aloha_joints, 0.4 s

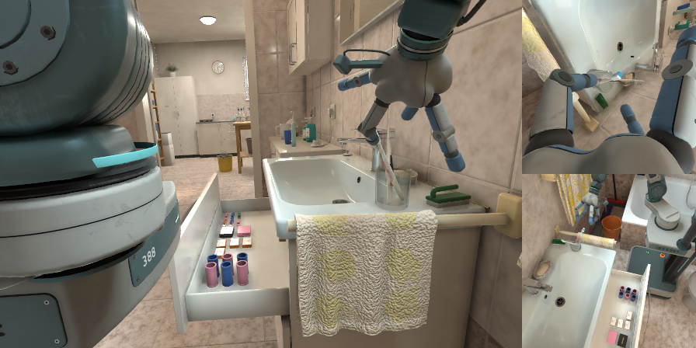R joints 44 -57 20 109 -44 19 13, 552 197 959, 16 71 -69, 85 26 46, 65, tips 0 -40 157, 124 0 138, 0 44 158, -124 0 138. Torso joints 535. Camera 300 -293 995, 2 97 -22, 100 -3 -5
[0.775, -0.995, 0.356, 1.904, -0.774, 0.340, 0.227, 0.41, 0.000, -0.040, 0.157, 0.124, 0.000, 0.138, 0.000, 0.044, 0.158, -0.124, 0.000, 0.138, 0.535]

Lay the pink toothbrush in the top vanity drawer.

[0.751, -0.991, 0.417, 1.880, -0.736, 0.305, 0.140, 0.24, 0.000, -0.027, 0.158, 0.124, 0.000, 0.138, 0.000, 0.030, 0.158, -0.124, 0.000, 0.138, 0.535]
